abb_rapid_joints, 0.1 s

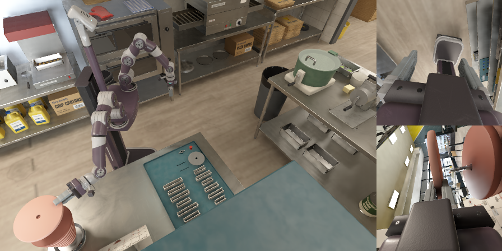R joints 88 22 55 52 58 -56 49, -71 -809 373, -67 -74 -2, 1 2 -100, 16. L joints 0 18 9 118 0 36 0, 396 186 229, 0 0 -100, 0 -100 0, 94. Torso joints 752. Base. Camera 546 -1235 1398, -1 67 -75, 100 1 0
T_ROB_R: MoveAbsJ [87.6,22.0,55.3,52.1,58.0,-56.1,48.8], vmax, fine, tool0;
T_ROB_R: g_MoveTo 15.8;
T_ROB_L: MoveAbsJ [-0.1,18.0,8.6,117.8,0.1,35.6,0.0], vmax, fine, tool0;
T_ROB_L: g_MoveTo 94.0;
Set_torso [751.9];
Set_base [0.0,0.0,0.0];

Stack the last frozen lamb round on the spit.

T_ROB_R: MoveAbsJ [87.5,22.5,56.0,51.8,57.0,-57.3,50.1], vmax, fine, tool0;
T_ROB_R: g_MoveTo 0.0;
T_ROB_L: MoveAbsJ [0.0,18.0,8.7,117.8,0.2,35.5,-0.2], vmax, fine, tool0;
Set_base [-0.1,0.0,0.0];
